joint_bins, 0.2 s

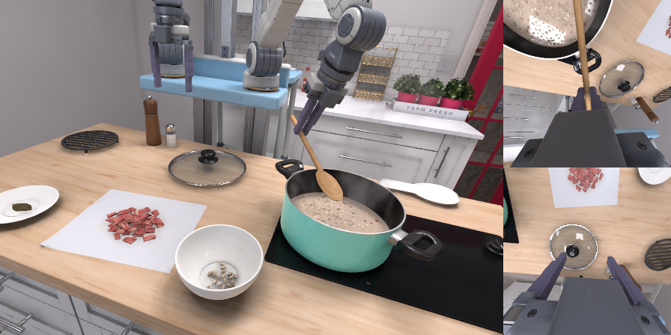R joints -34 17 104 0 59 34, 608 38 1179, 0 0 -100, 0 -100 0, 80. L joints 36 33 95 7 74 -10, 590 381 1114, -25 -32 -92, 52 -84 15, 11. Torso joints 836. Camera 1221 440 1321, -85 -24 -46, -31 95 8

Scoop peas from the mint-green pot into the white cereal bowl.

128 128 128 128 128 128 255 132 125 140 112 113 134 0 128
